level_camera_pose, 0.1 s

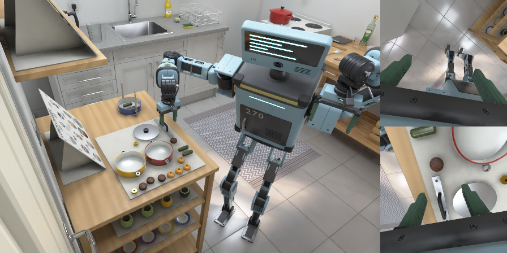R -62 840 1110, 1 100 1, -81 1 -58, 63. L 513 535 740, 0 100 0, -85 0 53, 110. Base. Camera 970, 4 62 79, 100 -6 0
R484710527501600501419501442063 L628634435500600500415500553110 B500500500

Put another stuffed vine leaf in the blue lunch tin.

R493713518501600500418501443063
